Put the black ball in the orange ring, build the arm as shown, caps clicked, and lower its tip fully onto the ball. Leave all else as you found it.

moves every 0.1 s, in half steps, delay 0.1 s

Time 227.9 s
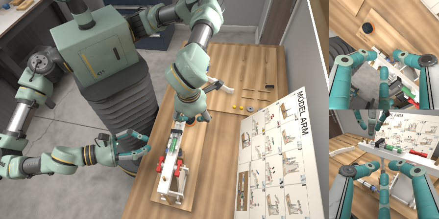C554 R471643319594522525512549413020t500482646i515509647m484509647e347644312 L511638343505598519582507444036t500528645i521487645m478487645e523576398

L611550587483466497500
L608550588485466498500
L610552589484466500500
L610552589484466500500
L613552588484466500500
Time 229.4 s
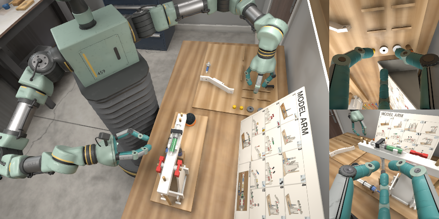C554 R471643319594523525511549413020t500482646i515509647m484509647e347644312 L584673397498599485599504516047t500531646i527485647m473484647e554610469

L606548584484466507500
L601546581486468508500
L580536564490474506500e501512491
L558524546492482505500
L531510526
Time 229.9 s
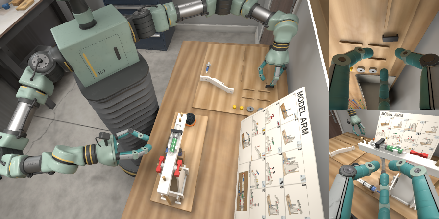C554 R471643319594523525511549413020t500482646i515509647m484509647e347644312 L605683414497597474592513538047t500531646i527485647m473484647e553616474

L512502512498496499500
hold
hold
hold
hold
hold
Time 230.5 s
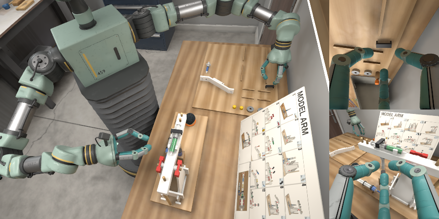C554 R471643319594523525511549413020t500482646i515509647m484509647e347644312 L608685416497596473591514540047t500531646i527485647m473484647e553616473

L496496500
L495494497
L495494497
hold
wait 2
L497502498
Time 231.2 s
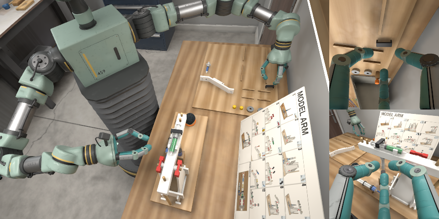C554 R471643319594523525511549413020t500482646i515509647m484509647e347644312 L608684415498596473591514540047t500531646i527485647m473484647e553616473

L497508498
L496520495
L495528492
L494534490
L496534491
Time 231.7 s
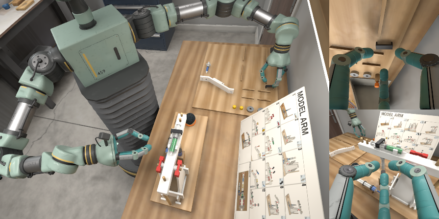C554 R471643319594523525511549413020t500482646i515509647m484509647e347644312 L608689414497596473591514540047t500531646i527485647m473484647e553617472

L496530491
L495522492
L496514495
L497506498
hold
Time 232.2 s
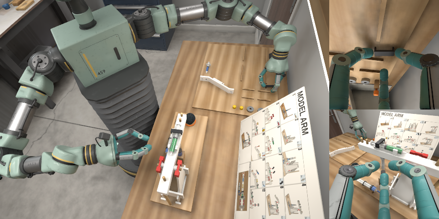C554 R471643319594523525511549413020t500482646i515509647m484509647e347644312 L608695412497596473591514540047t500531646i527485647m473484647e554620469

hold
hold
Lt500492500i493504500m507504500
Lt500499500i498501500m502501500
Lt500495499i493504498m506504498
Lt500494497i490507495m508505496
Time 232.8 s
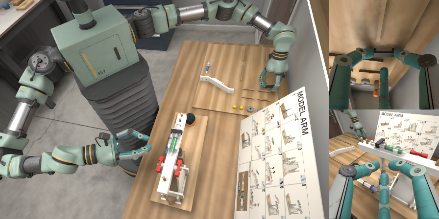C554 R471643319594523525511549413020t500482646i515509647m484509647e347644312 L608695412497596473591514540041t500529647i525485647m476486647e554620469

Lt500492497m509505496
Lt500490497i491509496m508504497
hold
hold
Li493511496m501501500
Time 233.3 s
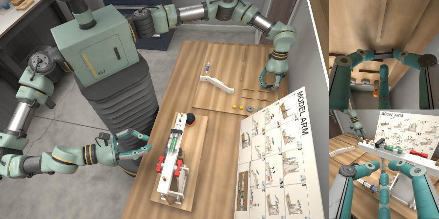C554 R471643319594523525511549413020t500482646i515509647m484509647e347644312 L608695412498596473591514540031t500527646i521484646m486492642e554620469

hold
L497494501
L497490501
L497480501i494512496
L497466501
L490450494
L479438481500502500500
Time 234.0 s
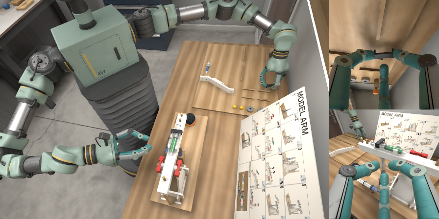C554 R471643319594523525512549413020t500482646i515509647m484509647e347644312 L608693412498596473591514540030t500527646i522485646m486492642e554619470

L464436460502504501500
L448440439502508501500
L433444418503510502500
L420444403503510502500
L413444397503510502500i494512496e504466446
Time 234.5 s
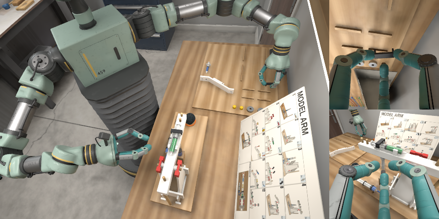C554 R471643319594523525511549413020t500482646i515509647m484509647e347644312 L599680401496597474592514536031t500527646i522485646m486492642e554613467

L408444396503508499500
L406446400503508499500
L404444403503508499500
L401446404503508499500
L399446405503508499500
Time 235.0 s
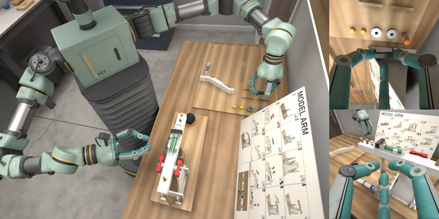C554 R471643319594523525512549413020t500482646i515509647m484509647e347644312 L582670381495597477594513531031t500528646i523486646m486492642e555607458

L399448407503508499500
L402448411
L401448416500506500500
L399450416
L396448417499504497500e475460413
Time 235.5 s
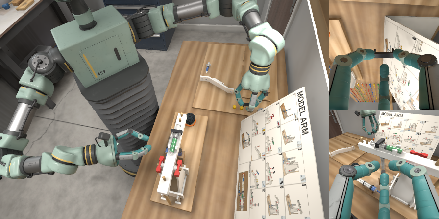C554 R471643319594523525512549413020t500482646i515509647m484509647e347644312 L561659360494598479596512527031t500528646i523486646m486492642e553600443

L392448419499504497500
L389446420
L388448422
L386448422497502501500i494512497
L385448424
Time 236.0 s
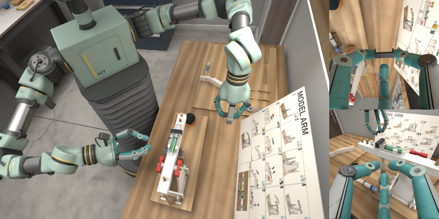C554 R471643319594523525512549413020t500482646i515509647m484509647e347644312 L538648342495598479596510524031t500528646i523486646m486492642e547592425

L384446426496502500500
L383446428495500501500
L382446432
L381448434495498504500i491511495
L387452440495498504500
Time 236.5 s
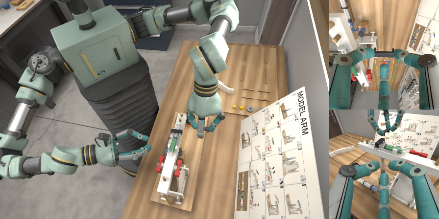C554 R471643319594523525512549413020t500482646i515509647m484509647e347644312 L513637325494597476597511524032t500527646i525487647m486492642e535585407

L397460446
L420478459495500501500
L445500474496500502500
L470516487
L489522498
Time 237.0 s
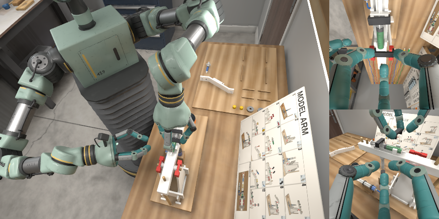C554 R470643319594522525512549413020t500482646i515509647m484509647e347644312 L493631314493596474596514524032t500527646i525487647m486492642e523581395

L499518502
hold
hold
L500498504
Li490510495
hold
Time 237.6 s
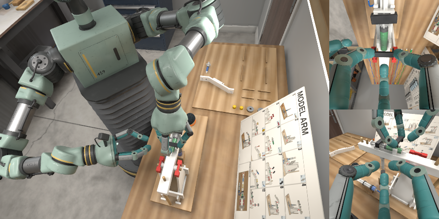C554 R470643319594522525512549413020t500482646i515509647m484509647e347644312 L491634313492596473596514524032t500528646i525487647m486492642e523583393

hold
hold
L503498507
hold
L503498507
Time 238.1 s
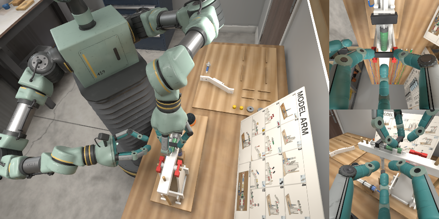C554 R470643319594522525512549413020t500482646i515509647m484509647e346644312 L491634313492596473596514524031t500527646i524486646m486492642e524583394

hold
hold
L500498504499500497500
L498500503498500492500
L495502504497500486500
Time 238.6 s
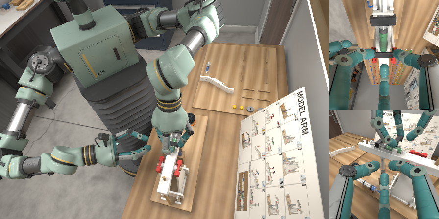C554 R470643319594522525512549413020t500482646i515509647m484509647e347644312 L492634313493596473596514524031t500527646i524486646m486492642e524583394

L492502505497500482500
L491502507495500481500
L491504507495500481500
L492506505495500481500
L495506504
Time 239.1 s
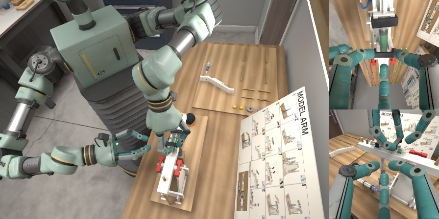C554 R470643319594522525512549413020t500482646i515509647m484509647e347644312 L491636313506595471597502524031t500527646i524486646m486492642e521580393

L498508503500500493500
hold
hold
L502500504
L502498504
L505498503
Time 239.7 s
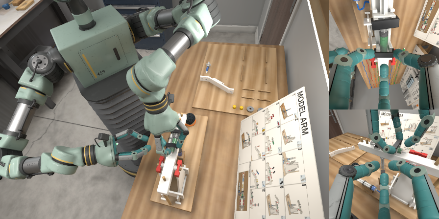C554 R470643319594522525512549413020t500482646i515509647m484509647e347644312 L490637313510595470597497524031t500527646i524486646m486492642e520580392

L506498501
L508498502501500505500
L506500501502500513500
L506500501503500518500
L506500501505500519500
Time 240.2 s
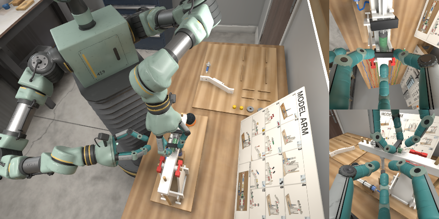C554 R470643319594522525512549413020t500482646i515509647m484509647e347644312 L491637313507595471597500524031t500527646i524486646m486492642e521581393

L505500503505500519500i492511496
L505500503504500516500
L502500504502500513500
L500500504
L498500503501500503500
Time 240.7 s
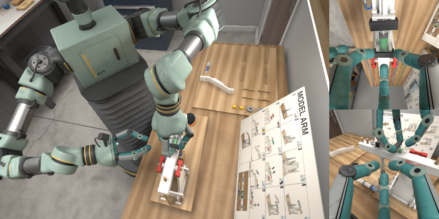C554 R470643319594522525512549413020t500482646i515509647m484509647e347644312 L492638313494596474596512524031t500527646i524486647m486492642e524585393

L498500503
hold
hold
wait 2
Lt500493498i493508497
Lt500498499i498503499
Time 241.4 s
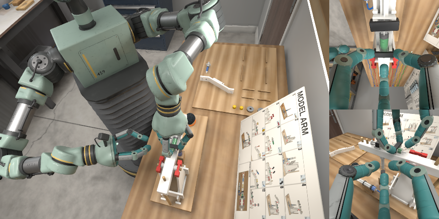C554 R470643319594522525512549413020t500482646i515509647m484509647e347644312 L492639313494596474596513524031t500527646i524486647m486492642e524585393

Lt500501500i501500500m499500500
Lt500502500i502499500m498499500
Lt500503500i503499500m497498500
Lt500504500i504498500m496497501
Lt500506500i505498500m489494503
Lt500503500i503499500m488493503
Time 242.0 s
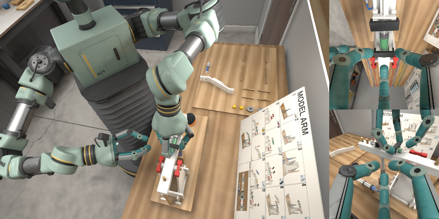C554 R470643319594522525512549413020t500482646i515509647m484509647e347644312 L492638313494596474596513524038t500531647i527484647m484491642e524585393

Lm490494503
Lm494496502
Lm497498501
hold
Lm499499500
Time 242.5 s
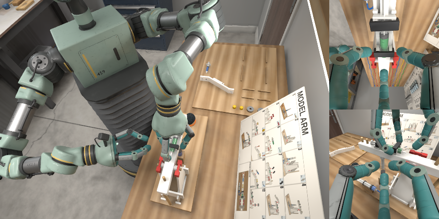C554 R470643319594522525512549413020t500482646i515509647m484509647e347644312 L492638313494596474596513524052t500534647i530483647m471483646e524585393

hold
Lm499500500
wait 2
L500494504
L500486504
L501472503
L501462503
L501462503
L500468504
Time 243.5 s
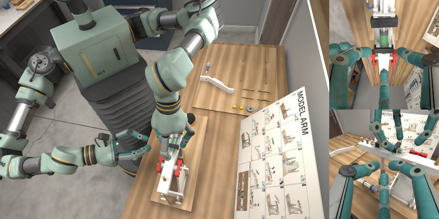C554 R470643319594522525512549413020t500482646i515509647m484509647e347644312 L492635313494596474596513524053t500534647i530483647m470483646e523583393

L500480504
hold
hold
hold
R508506510490500497500t500503500i497498500m503498500 Lt500496500i496502500m503502500
R518516520477500491500t500503499i496497498m505497498 L501498503503500499500t500488500i489506500m510506500
